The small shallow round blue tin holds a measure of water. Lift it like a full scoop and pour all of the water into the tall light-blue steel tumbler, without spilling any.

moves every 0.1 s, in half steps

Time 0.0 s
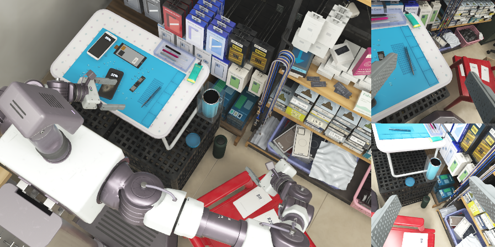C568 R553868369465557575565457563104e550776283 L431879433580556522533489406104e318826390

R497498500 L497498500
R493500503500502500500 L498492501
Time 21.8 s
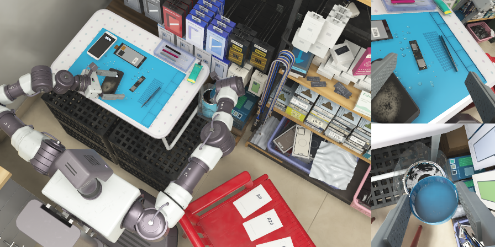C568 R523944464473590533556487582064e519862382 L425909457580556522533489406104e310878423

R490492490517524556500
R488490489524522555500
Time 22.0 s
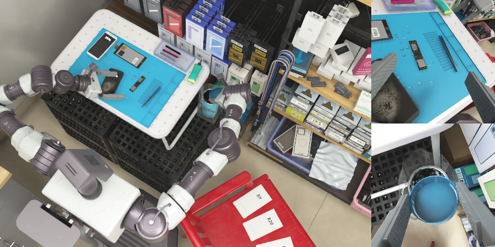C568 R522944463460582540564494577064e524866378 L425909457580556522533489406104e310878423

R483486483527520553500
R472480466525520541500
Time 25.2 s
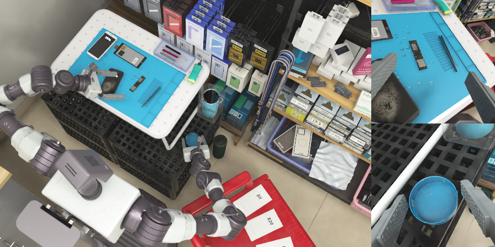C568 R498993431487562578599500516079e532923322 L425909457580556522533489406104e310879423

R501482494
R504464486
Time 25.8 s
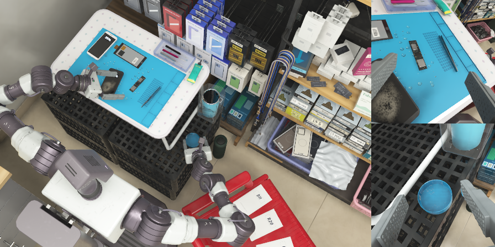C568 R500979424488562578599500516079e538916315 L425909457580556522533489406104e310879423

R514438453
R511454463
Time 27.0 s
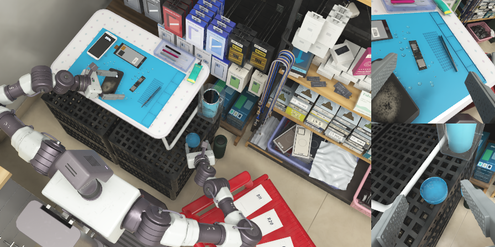C568 R502971417487562578599500516079e543909308 L425909457580556522533489406104e310879423

hold
hold
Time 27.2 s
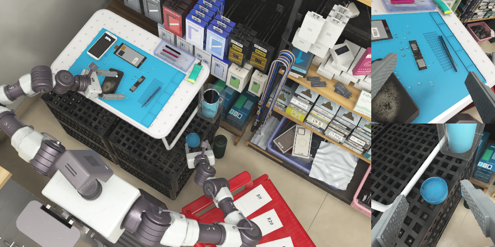C568 R502971417487562578599500516079e543909308 L425909457580556522533489406104e310879423

hold
hold
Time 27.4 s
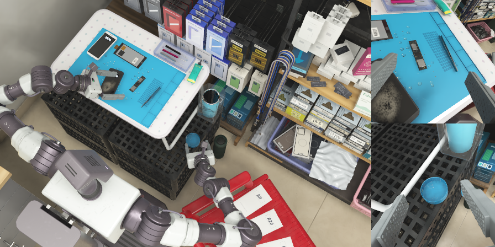C568 R502971417487562578599500516079e543909308 L425909457580556522533489406104e310879423

hold
hold
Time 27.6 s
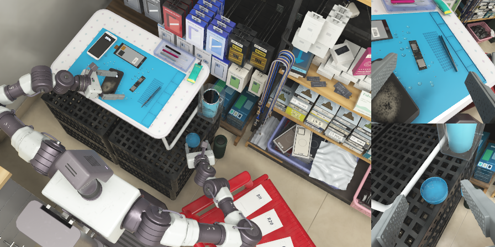C568 R502971417487562578599500516079e543909308 L425909457580556522533489406104e310879423

hold
hold
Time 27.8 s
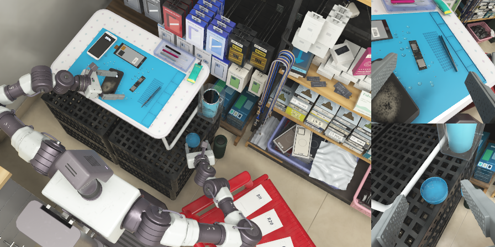C568 R502971417487562578599500516079e543909308 L425909457580556522533489406104e310879423

hold
hold
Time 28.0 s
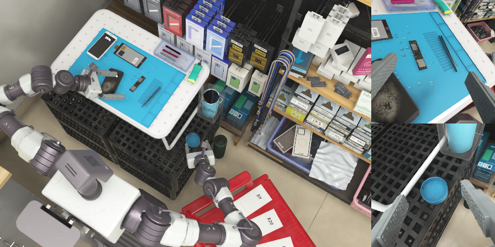C568 R502971417487562578599500516079e543909308 L425909457580556522533489406104e310879423

hold
hold
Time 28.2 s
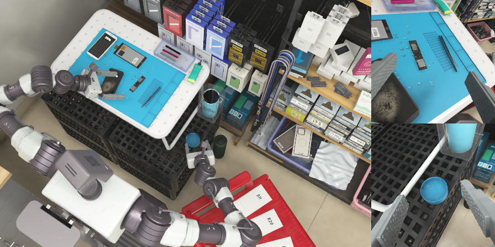C568 R502971417487562578599500516079e543909308 L425909457580556522533489406104e310879423

hold
hold
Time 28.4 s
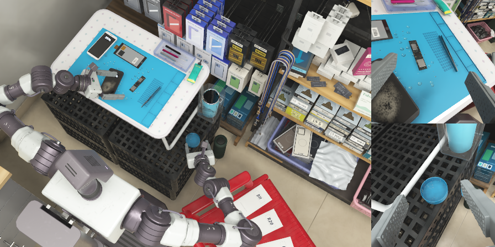C568 R502971417487562578599500516079e543909308 L425909457580556522533489406104e310879423

hold
hold
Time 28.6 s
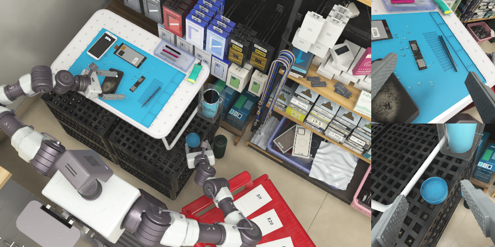C568 R502971417487562578599500516079e543909308 L425909457580556522533489406104e310879423

hold
hold
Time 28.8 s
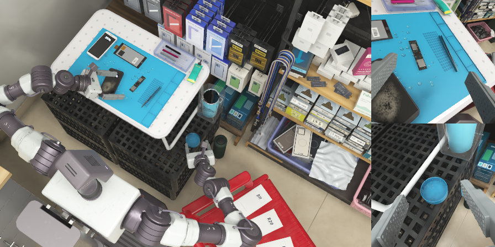C568 R502971417487562578599500516079e543909308 L425909457580556522533489406104e310879423

hold
hold
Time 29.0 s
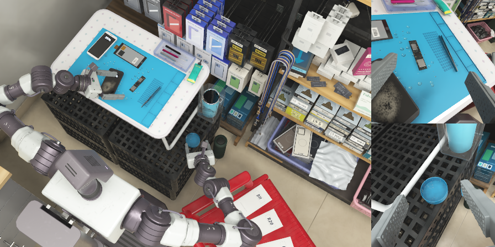C568 R502971417487562578599500516079e543909308 L425909457580556522533489406104e310879423

hold
hold
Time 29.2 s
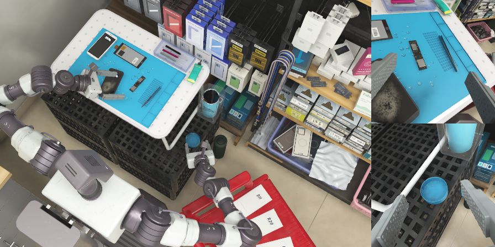C568 R502971417487562578599500516079e543909308 L425909457580556522533489406104e310879423

hold
hold
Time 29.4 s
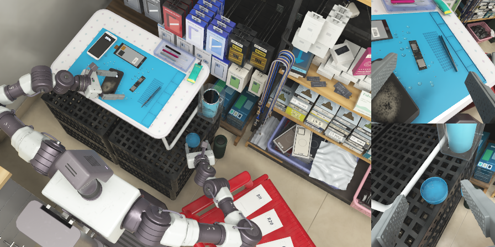C568 R502971417487562578599500516079e543909308 L425909457580556522533489406104e310879423

hold
hold
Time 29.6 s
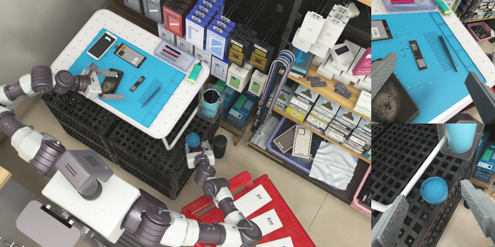C568 R502971417487562578599500516079e543909308 L425909457580556522533489406104e310879423

hold
hold
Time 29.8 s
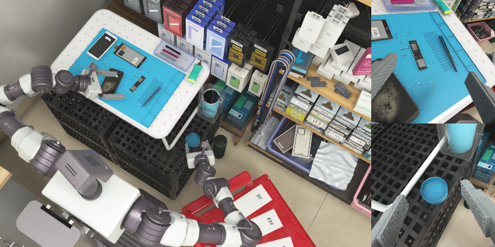C568 R502971417487562578599500516079e543909308 L425909457580556522533489406104e310879423

hold
hold
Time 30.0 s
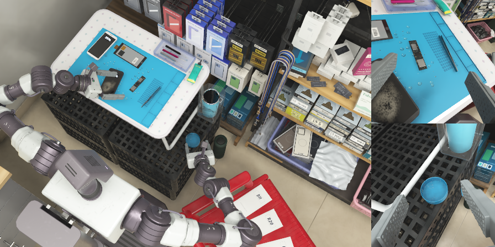C568 R502971417487562578599500516079e543909308 L425909457580556522533489406104e310879423

hold
hold
